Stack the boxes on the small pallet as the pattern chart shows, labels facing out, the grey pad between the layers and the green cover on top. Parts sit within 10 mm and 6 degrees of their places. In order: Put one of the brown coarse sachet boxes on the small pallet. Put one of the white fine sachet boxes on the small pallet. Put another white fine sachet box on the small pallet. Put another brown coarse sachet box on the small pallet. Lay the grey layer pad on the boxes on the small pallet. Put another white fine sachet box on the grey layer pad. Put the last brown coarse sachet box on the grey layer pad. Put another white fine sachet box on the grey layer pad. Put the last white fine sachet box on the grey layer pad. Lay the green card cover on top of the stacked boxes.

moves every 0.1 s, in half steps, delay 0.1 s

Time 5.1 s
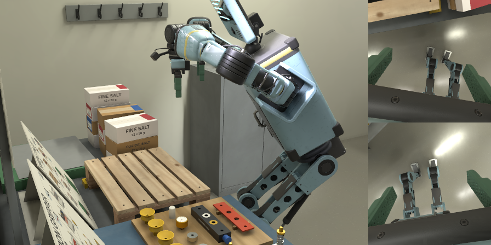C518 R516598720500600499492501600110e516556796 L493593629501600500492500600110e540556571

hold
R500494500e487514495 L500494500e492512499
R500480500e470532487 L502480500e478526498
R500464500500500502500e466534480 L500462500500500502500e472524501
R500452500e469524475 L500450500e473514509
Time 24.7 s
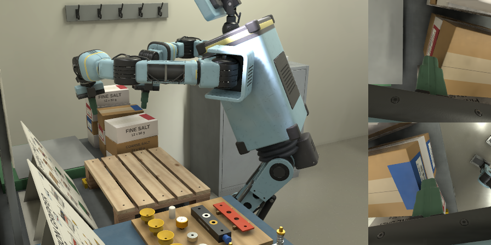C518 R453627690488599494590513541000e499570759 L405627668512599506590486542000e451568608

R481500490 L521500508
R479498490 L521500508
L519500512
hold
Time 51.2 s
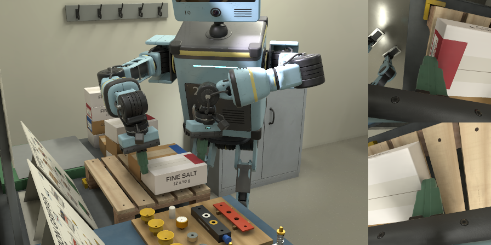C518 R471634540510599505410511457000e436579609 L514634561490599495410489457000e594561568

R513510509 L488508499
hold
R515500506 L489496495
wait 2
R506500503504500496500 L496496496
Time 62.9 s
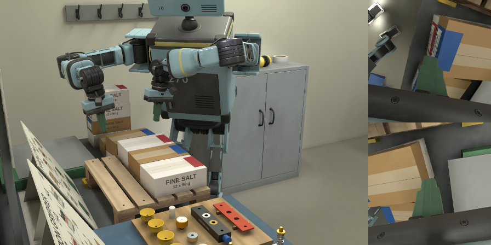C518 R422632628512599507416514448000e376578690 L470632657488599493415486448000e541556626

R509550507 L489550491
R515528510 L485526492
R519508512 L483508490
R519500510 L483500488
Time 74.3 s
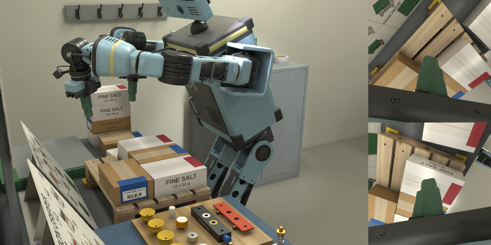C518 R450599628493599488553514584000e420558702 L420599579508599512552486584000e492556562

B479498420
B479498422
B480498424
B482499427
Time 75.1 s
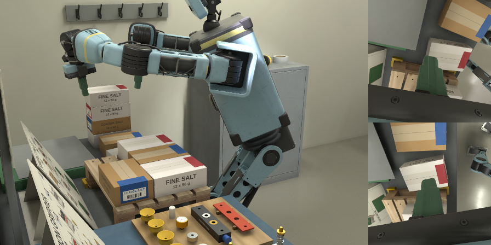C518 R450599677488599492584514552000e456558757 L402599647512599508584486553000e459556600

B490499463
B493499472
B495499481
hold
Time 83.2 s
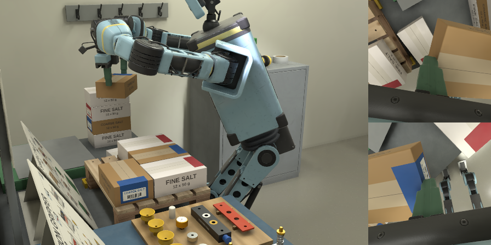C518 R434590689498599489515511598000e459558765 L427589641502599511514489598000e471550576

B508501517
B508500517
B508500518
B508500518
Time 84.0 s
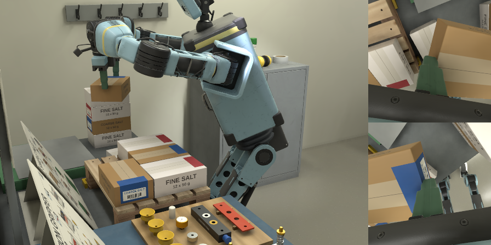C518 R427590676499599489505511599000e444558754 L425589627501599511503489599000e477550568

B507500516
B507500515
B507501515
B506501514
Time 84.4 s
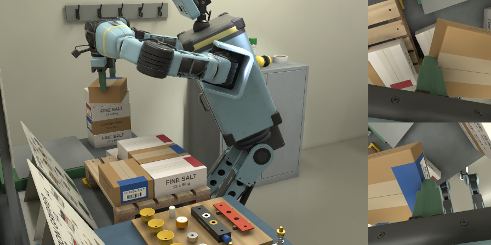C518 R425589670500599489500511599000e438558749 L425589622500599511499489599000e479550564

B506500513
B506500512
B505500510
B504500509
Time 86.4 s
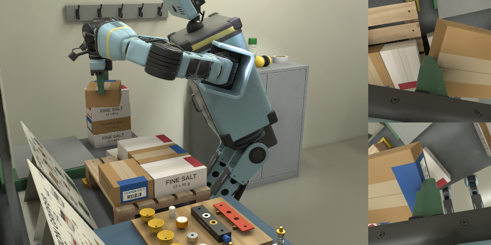C518 R421589657501599489489511599000e425558736 L426589608499599511488489599000e486550557

B506500513
B507500514
B507500515
B507501515
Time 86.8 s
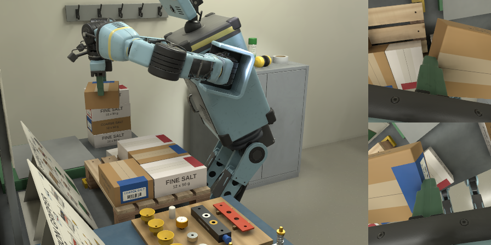C518 R419589651501599489485511598000e421558731 L427589603499599511484489598000e489550554

B507501516
B508500517
B508500517
B508500517
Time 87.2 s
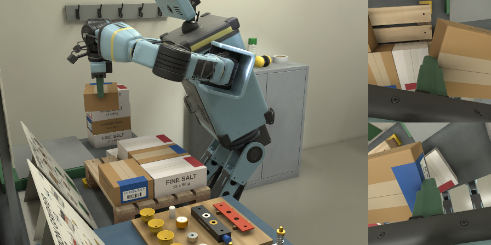C518 R418589645502599490480511597000e415558725 L428589597498599511479489597000e492550551

B508501518
B508501518
B508500518
B508500517
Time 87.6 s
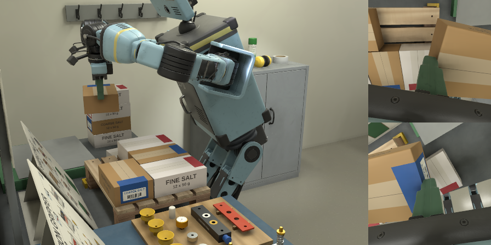C518 R417589637503599490475511596000e410558717 L430589590498599511474489596000e496550548

B508500517
B508501517
B508501517
B508500516
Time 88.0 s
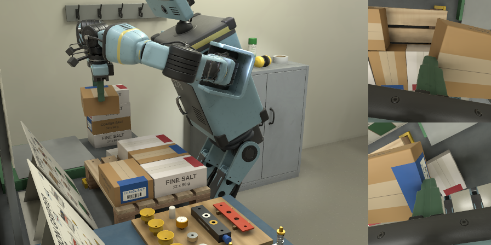C518 R417589631503599490470511595000e405558710 L431589584497599511469489594000e500550546

B507500515
B506500515
B506500514
B506500513
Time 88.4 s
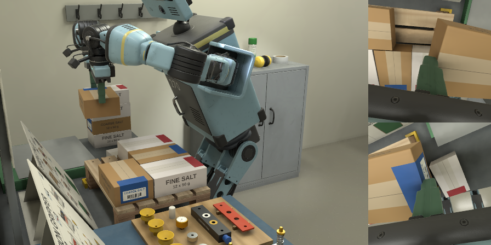C518 R416589624504599490465511593000e401558701 L434589578497599510464489593000e505550543

B506501512
B505501511
B504500509
B504500508
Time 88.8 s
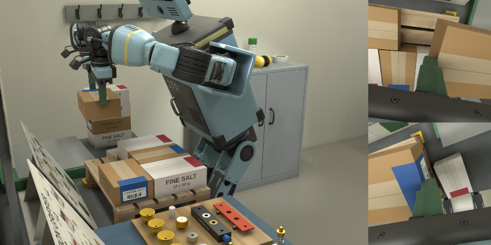C518 R416590619504599490462511592000e398558696 L435589574496599510461489591000e507550542

B504500507
B503500506
B502500505
B501500503
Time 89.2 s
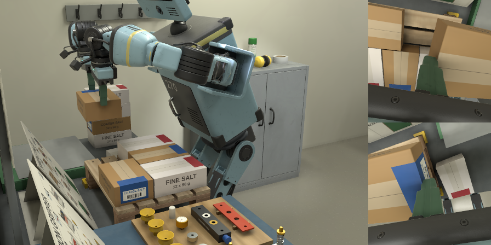C518 R416590617504599490461511591000e397558694 L436589572496599510459489591000e508550541

B501500502
B502500504
B506500513
B510501522
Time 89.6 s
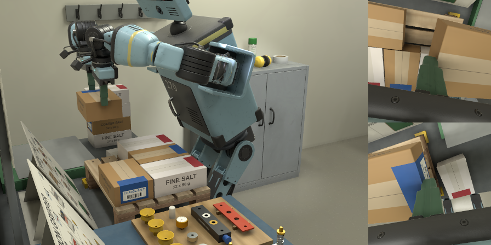C518 R417589616504599490459511591000e396558692 L437589571496599510458489590000e509550540

B511501523
B506500513
hold
hold
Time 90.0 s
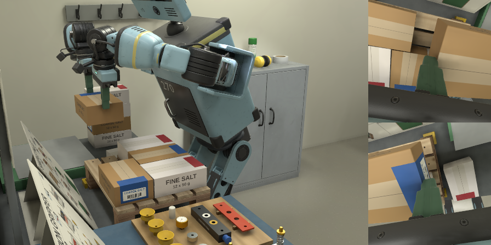C518 R417590608505599491455511589000e393558684 L439589564496599510454489588000e514550538

hold
hold
hold
hold
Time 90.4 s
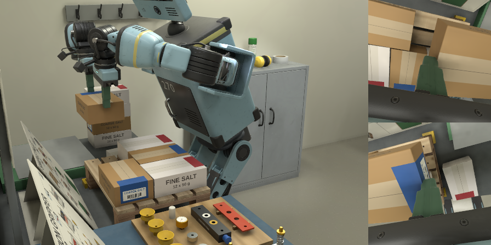C518 R417590609505599490455511589000e393558684 L439589565495599510454489588000e514550538

hold
hold
hold
R511516487 L494516515
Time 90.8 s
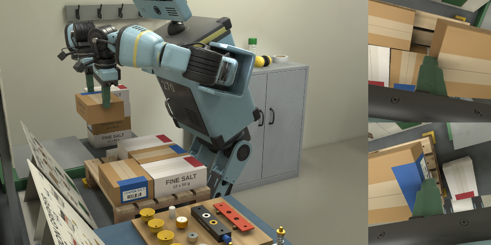C518 R417589609505599490455511589000e393558684 L439589566495599510454489588000e514550538

R513540488 L496540517
R513568488 L498570516
R513584488 L496588515
R513592488 L496594515
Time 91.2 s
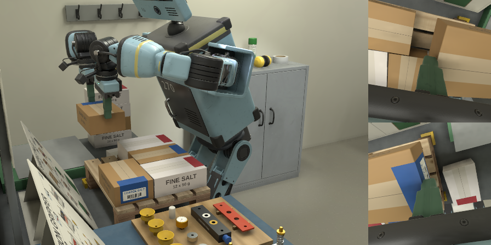C518 R417601609505599490455511589000e392564685 L440600566495599510454489588000e515554537

R513586488494498499500 L496588515e507536493
R511578489e499540506 L496580515e504530496
R511570489 L496572517e500530498
R511566489 L494568517e500530498
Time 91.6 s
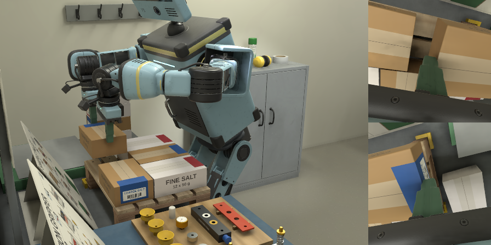C518 R418620609504599491454510588000e391574686 L441619565495599510454489588000e516563536

R511564489 L494566517506502503500e496530500
R515548490 L498550516
R519528490 L502530516
R519518490 L502520516
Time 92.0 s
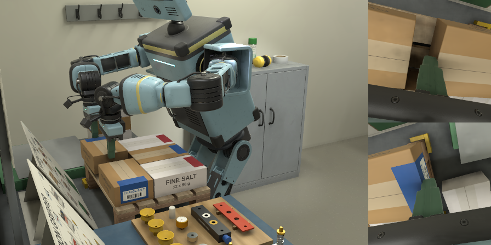C518 R418633609504599490454510588000e392581687 L441632566495599510454488588000e516568536

R515508488 L496510515
L494502515
hold
hold
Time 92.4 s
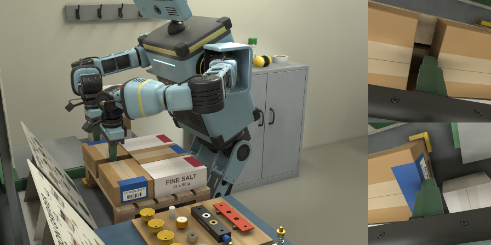C518 R419635609504599490454511588000e392583687 L442635566495599510454489588000e517570536

R504500496 L497496506504500504500
R500500504 L500494498
R499498506 L501478494
R498498504 L505462491
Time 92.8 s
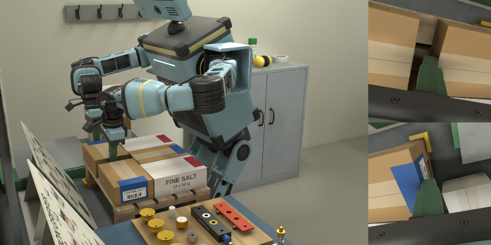C518 R419635610505599489454513588000e391583688 L442634565494599511454487588000e518570535

R503500494 L509464487
R510500483 L510476483
R515500474 L509486477
R515500470 L511494475
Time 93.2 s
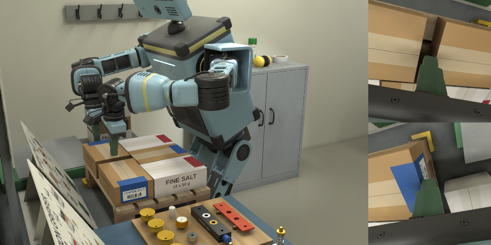C518 R420635608506599488454513588000e392584688 L444628562493599512454486588000e521568535

R515500472 L511500477
R513500476 L510500481
R506500485 L507500487
hold
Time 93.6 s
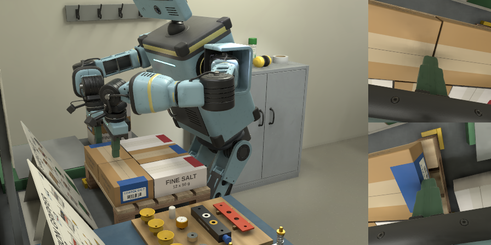C518 R423635602506599488454513588000e395584682 L447627557494599512454486588000e525568534

hold
hold
R495486509 L500494500
R490466517 L500486498
R488434519 L500466498e500480500
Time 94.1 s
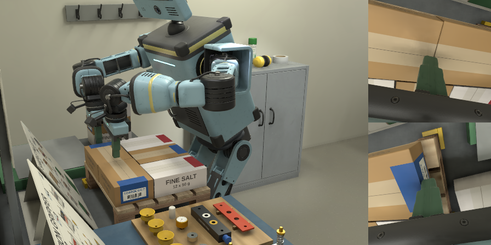C518 R423634603506599488454513588000e395583682 L447627557494599512454486588000e525568534

R484414522e484452516 L496452502
R459436547502498500500e473462545 L476462521
R432472576e465484578 L452484542498498498500
R414498594504500502500e465500597 L440502553498498496500
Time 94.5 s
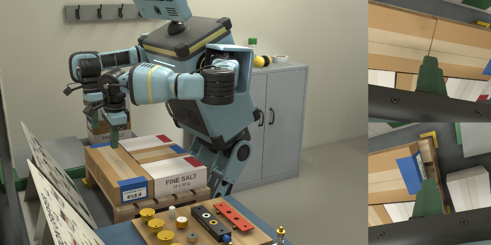C518 R418619609505599488453513587000e390575688 L445619558493599512454486588000e523563535

R410502595504498502500e471500602 L438502553496500498500
R414506594504498502500e479502601 L442504553496498498500
R416506594504498502500e485500598 L444506553
R414504594504498504500e493498595 L442506553498498498500
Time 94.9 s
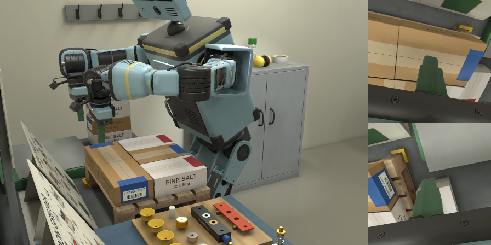C518 R399620629505599490453511587000e384576710 L431619570495599510453489587000e506562539

R412506594e498498591 L440506553496500498500
R412504592502500502500e504496586 L440502553496500498500
R412506594504500502500e507498580 L444506555498498498500
R414502592504498504500e510494571 L442504555498498500500
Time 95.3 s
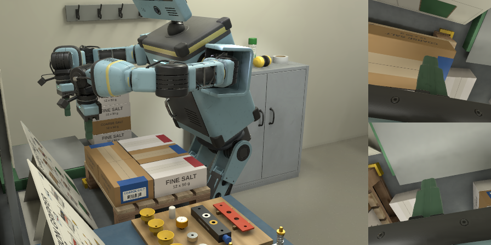C518 R380621650504600492452509587000e383575731 L418621582497600507452492587000e490562547

R414506592504498504500e514498567 L444506553496498500500
R412504594504498504500e515496559 L442504553496498498500
R412506594e514494551 L442506553
R416506590504500504500 L444506553498500498500
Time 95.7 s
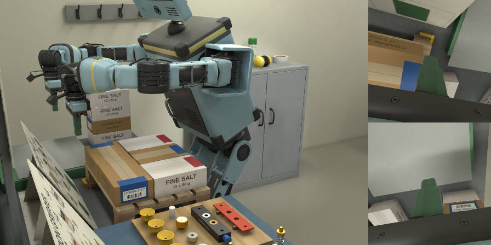C518 R362622670502600495450505586000e386574745 L406622593498600505450495587000e476562558

R421504583504500504500 L449504548
R439502565 L460502539498498500500
R459502545502500502500 L473502525498498500500
R480502522 L487502512
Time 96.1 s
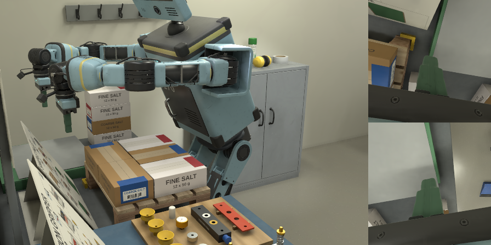C518 R345623688502600497450503586000e388574753 L395623603499600503450497586000e466563571

R494500505
hold
hold
R500520500 L498518500
